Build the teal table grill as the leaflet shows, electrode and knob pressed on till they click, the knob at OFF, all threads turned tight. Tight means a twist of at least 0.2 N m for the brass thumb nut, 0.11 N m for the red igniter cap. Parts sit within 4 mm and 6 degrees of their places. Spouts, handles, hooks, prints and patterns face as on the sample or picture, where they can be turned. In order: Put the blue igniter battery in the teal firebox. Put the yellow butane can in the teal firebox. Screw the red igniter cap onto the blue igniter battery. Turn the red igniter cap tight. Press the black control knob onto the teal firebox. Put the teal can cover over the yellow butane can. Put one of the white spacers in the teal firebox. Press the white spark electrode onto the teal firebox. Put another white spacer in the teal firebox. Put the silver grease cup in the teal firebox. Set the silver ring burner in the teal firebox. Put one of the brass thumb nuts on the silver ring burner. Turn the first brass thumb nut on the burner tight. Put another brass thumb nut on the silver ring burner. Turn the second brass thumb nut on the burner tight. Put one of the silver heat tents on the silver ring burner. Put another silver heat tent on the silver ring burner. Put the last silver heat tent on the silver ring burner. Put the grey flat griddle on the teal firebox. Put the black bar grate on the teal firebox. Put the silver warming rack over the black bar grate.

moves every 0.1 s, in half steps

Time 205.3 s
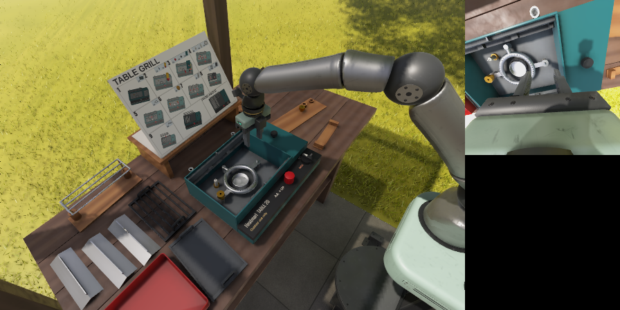C548 R509655404499600500573501568046e583573357

R580504609501426498500
R580504609501426498500
R580502609500428500500
R579502611500430500500
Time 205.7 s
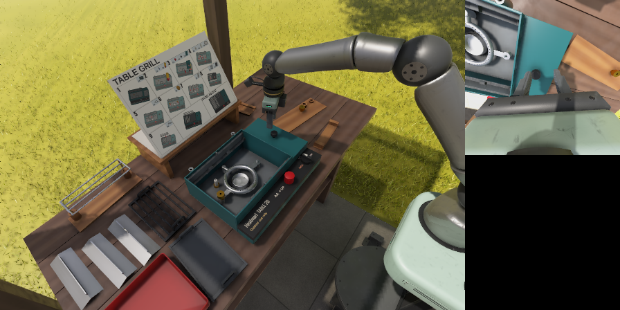C548 R527656428500600500527500596046e592571371

R578504608500430500500
R578504608500432500500
R578502608500436500500e534518555
R578502608500438500500
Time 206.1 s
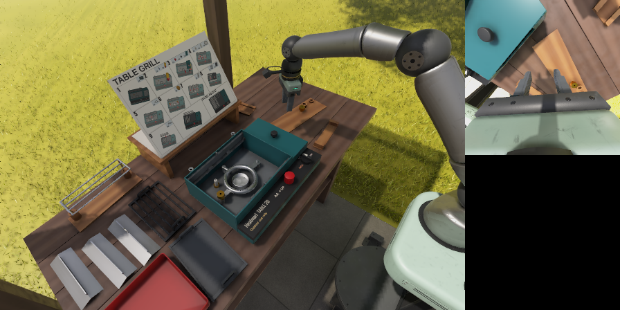C548 R545657452500600499477501597046e601574384

R578504608500440500500
R580510609500442500500
R576522605502446501500
R570540598502452501500
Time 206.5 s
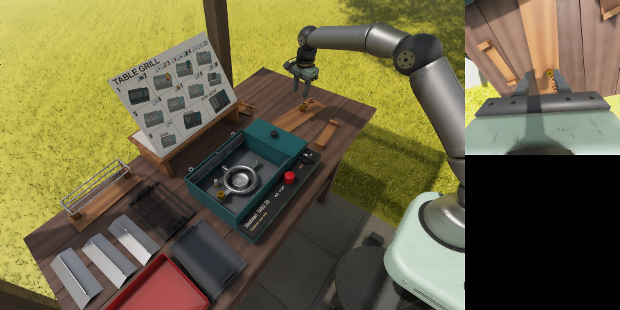C548 R563660474500600500439500579046e609583398

R557564578500460500500
R540582558500470500500
R519586531502484501500
R504576511
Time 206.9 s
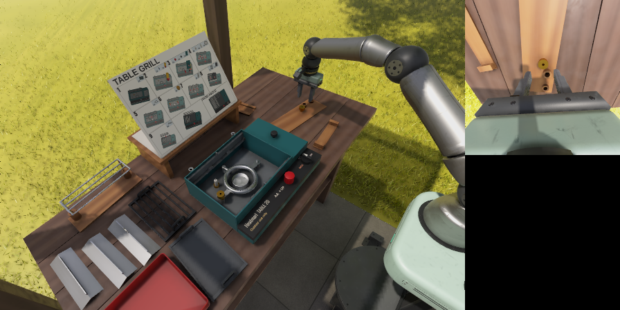C548 R570677485500600499426500567046e612595408

R496556498
R495534496
R495516496
R496504498
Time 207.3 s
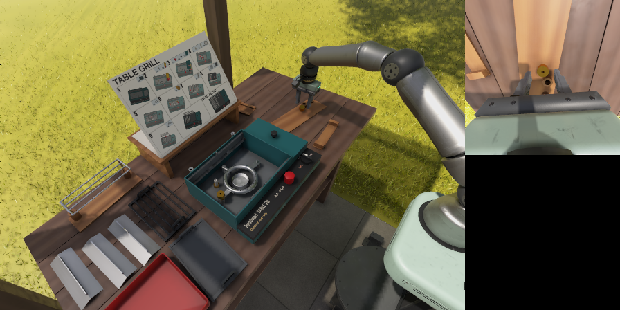C548 R569684484500600500426500567046e612598409

hold
hold
hold
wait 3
R500512500
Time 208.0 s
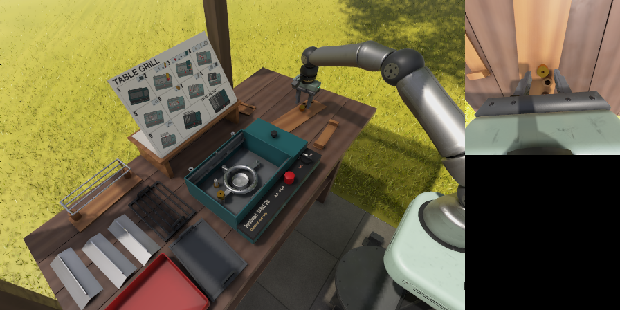C548 R569684484500600500426500567046e612598409

R500524500
R500526500
R499518502
R500510500
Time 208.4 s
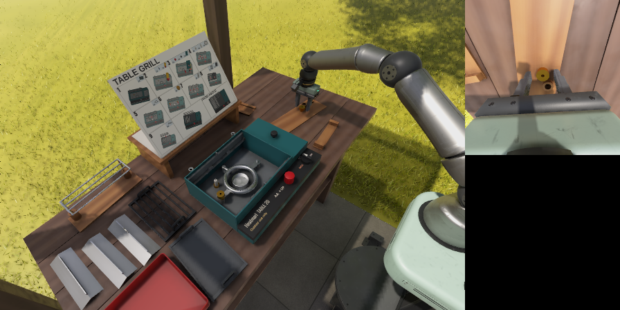C548 R569688484500600500426500567046e611600410

R500506500
hold
R500502500500500500460
R500500500500500500460
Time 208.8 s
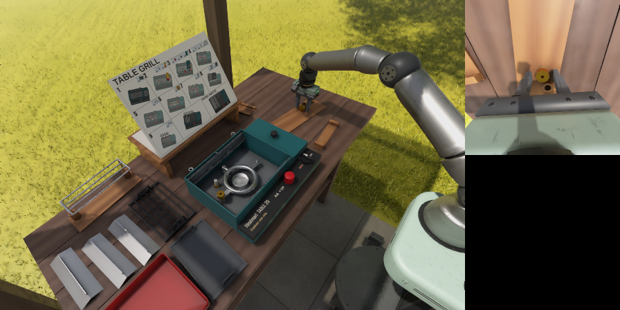C548 R569689484500600500426500567028e611600410

R500500500500500500472
hold
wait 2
R500482500
R498460499500498500500
